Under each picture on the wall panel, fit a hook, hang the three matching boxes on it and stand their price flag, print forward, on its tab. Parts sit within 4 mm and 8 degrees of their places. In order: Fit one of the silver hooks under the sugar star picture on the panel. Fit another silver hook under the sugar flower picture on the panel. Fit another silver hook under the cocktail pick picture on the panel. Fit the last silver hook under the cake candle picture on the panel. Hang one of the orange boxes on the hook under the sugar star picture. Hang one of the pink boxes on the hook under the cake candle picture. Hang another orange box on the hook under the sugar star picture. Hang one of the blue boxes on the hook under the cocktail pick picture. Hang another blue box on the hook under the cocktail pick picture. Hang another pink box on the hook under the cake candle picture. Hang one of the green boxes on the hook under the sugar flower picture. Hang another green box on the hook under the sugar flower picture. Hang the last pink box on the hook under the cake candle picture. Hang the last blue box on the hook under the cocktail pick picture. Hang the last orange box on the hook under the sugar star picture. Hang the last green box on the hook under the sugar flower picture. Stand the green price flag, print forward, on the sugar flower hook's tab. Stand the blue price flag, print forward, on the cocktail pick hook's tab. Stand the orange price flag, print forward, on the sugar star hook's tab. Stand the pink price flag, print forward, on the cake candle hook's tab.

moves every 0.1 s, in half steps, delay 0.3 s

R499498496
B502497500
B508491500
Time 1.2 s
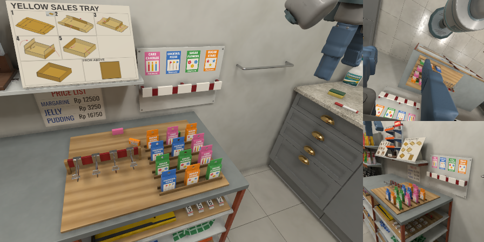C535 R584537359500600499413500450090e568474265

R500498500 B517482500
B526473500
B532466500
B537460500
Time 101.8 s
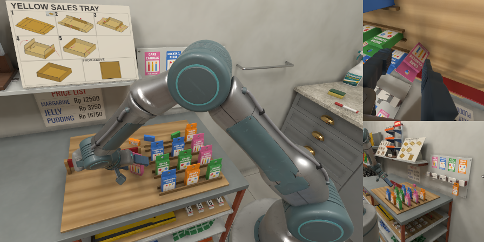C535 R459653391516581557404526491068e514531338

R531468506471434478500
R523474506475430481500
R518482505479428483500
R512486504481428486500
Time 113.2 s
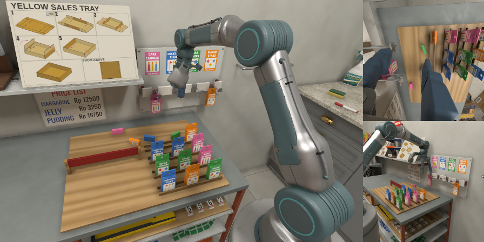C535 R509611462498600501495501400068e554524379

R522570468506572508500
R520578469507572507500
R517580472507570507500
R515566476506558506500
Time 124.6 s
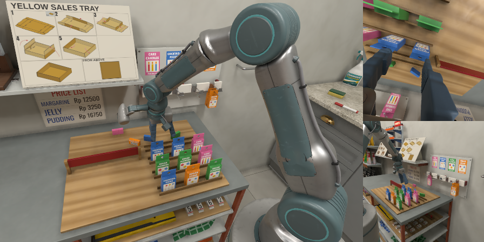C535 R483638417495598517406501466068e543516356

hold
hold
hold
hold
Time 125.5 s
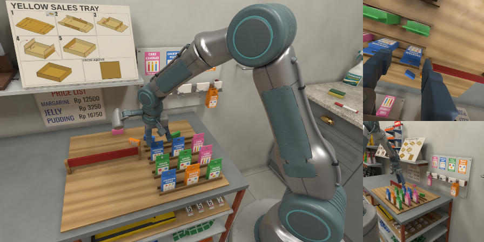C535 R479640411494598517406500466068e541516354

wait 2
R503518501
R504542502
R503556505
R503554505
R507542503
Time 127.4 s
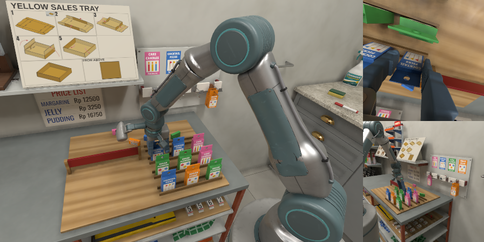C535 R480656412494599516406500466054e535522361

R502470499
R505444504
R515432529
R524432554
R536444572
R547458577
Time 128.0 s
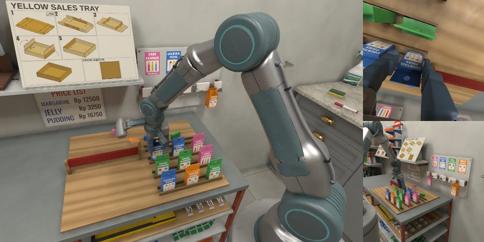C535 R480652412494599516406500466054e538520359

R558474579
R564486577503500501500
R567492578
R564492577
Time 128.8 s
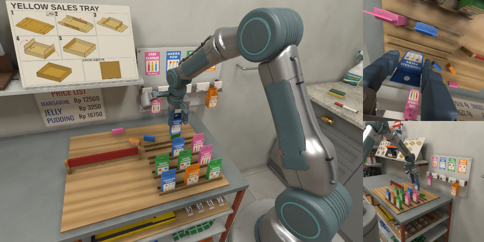C535 R501636444493598516406499465054e551519369

R495504590
R489502580
R489498556
R492496532503500501500
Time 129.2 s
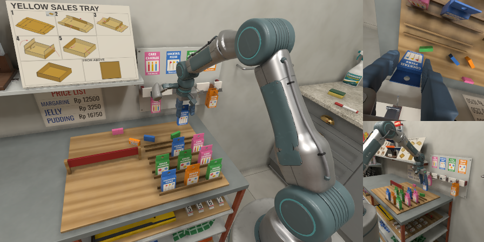C535 R508636461493599516406499465054e552526380

R493494512
hold
hold
hold
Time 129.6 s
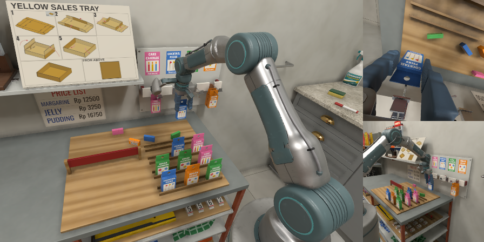C535 R506637477494598516406499465054e550534388

hold
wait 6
R493498514
R485498534
R480500549
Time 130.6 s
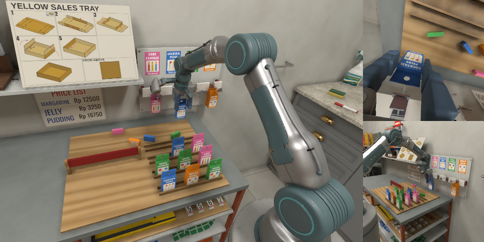C535 R505637477493598517406500465054e550535388

R479500555
R478498561
R478498561
R482500546
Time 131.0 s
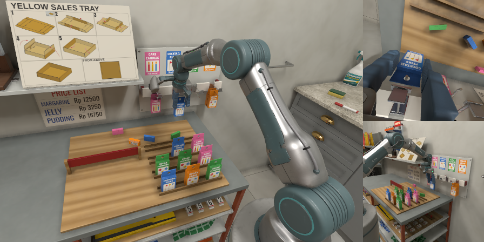C535 R502637484494598516406500465054e548541393

R490504528
R496500512
hold
hold
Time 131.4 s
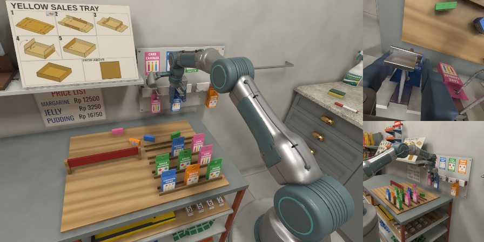C535 R498638496494599516406500465054e544556402

hold
R501498497500500500510
hold
hold
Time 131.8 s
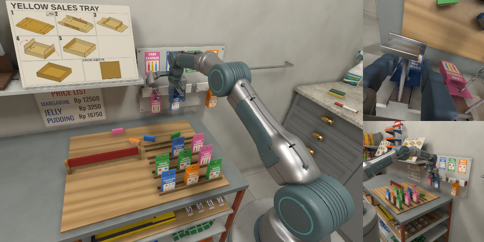C535 R497638498493598517406500465054e544559403

hold
R503496493
R509490470
R518482440500500500504
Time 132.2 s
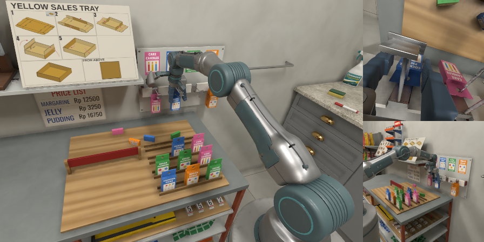C535 R497638498493598516406500465064e544560403

R530476415
R539480399
R539486392497500499500
R533490391
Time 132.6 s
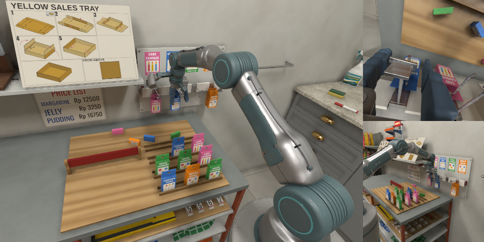C535 R500636490493598517406500465068e545550398

R527494390496500498500
R521496387
R511500387496500498500
R504506387
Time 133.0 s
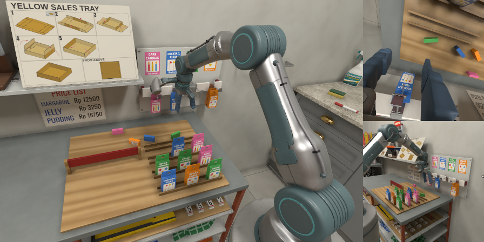C535 R507634468493598516406499465068e552529383

R493512389493502497500
R483516391493502497500
R475518399493500497500
R475518409493500497500
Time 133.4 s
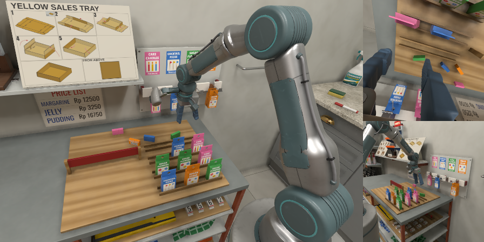C535 R509635443494599515406500465068e555517369

R482514433494500499500
R489508459
R497502481
hold
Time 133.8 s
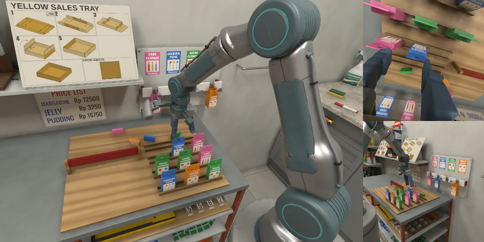C535 R503639423497599511406501466068e553513360

R502498499
hold
hold
hold
hold
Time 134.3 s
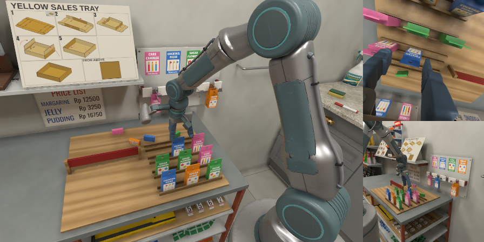C535 R502640419496599511406500466068e552513358

R503498501
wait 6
R503518501
R503542501
R503556501497500499500
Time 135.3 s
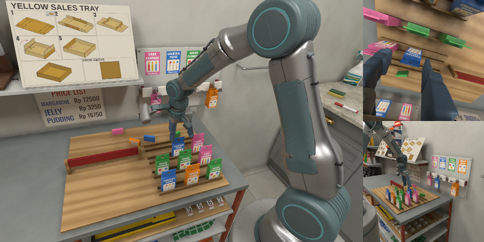C535 R502640419496599510406500466068e552513358

R504556502
R507544503500498500500
R507528500
R504514499
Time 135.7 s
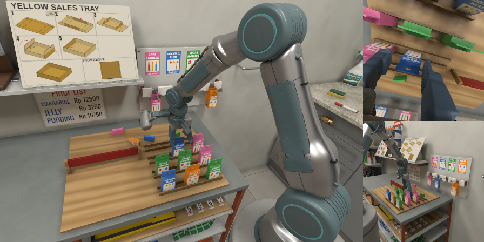C535 R503649420497600509406500466068e549516362

R504506499
R503502501
hold
hold
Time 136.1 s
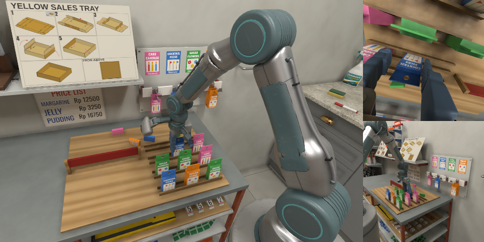C535 R503655420497600509406500465068e546519366

R501498497500500500485
hold
R502496499
hold
hold
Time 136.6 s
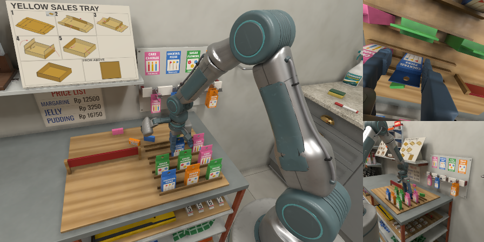C535 R504656420497600509406500465068e546519366

R502498499
R502494499
R503470501
R503442508
R505434535
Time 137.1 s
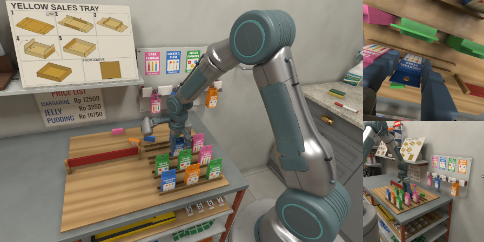C535 R504656420497600509406500465054e546519366

R507442568
R512462590500500500500
R516476600
R516484603
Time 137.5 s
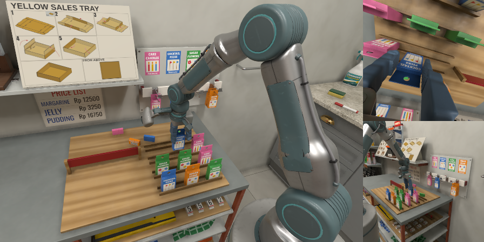C535 R504646424496599510406500465054e550516364

R511484603503500501500
R507484604
R503484602
R497486596
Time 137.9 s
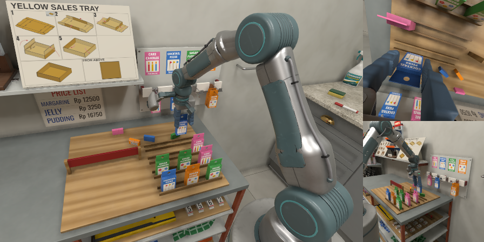C535 R507640448496600509406500465054e551521373

R493488587
R494492562
R493494536
R494494513
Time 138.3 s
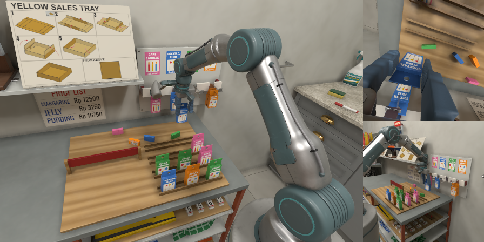C535 R507638469496600509406500465054e550531385

R497496502
hold
hold
hold
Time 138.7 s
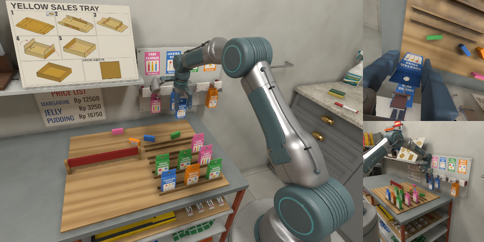C535 R506637477496599510406500465054e549538391

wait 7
R495498511
R488498525
R486500536
R486502541501498502500
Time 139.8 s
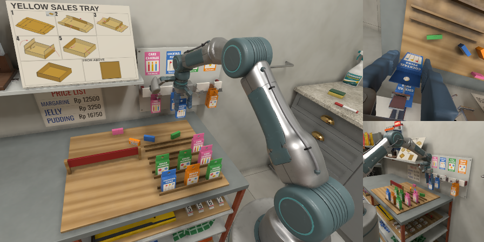C535 R505637477496599510406500465054e549538391

R484500544
R485498542
R488502529
R494504516
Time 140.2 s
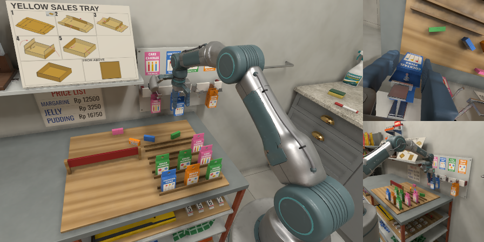C535 R502638484496599510407500464054e547545396

R497500507
hold
hold
hold
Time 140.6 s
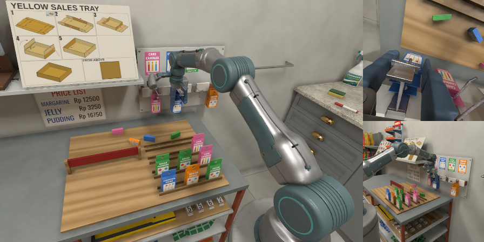C535 R500638491496599510407500464054e545555401

R501498497502500499510
hold
hold
hold
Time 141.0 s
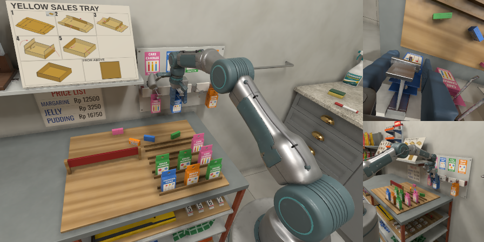C535 R500638492496599510407500464054e545555401

R506492484
R512486461
R519482439500500500504
R526486424
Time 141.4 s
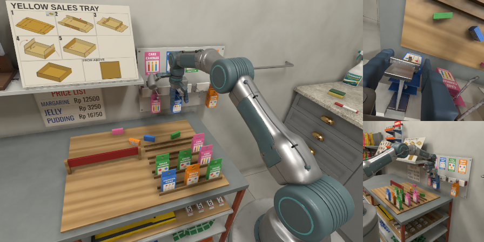C535 R500639492496599511407500464064e544555401

R525494430
R519498449
R511498473
R505498489
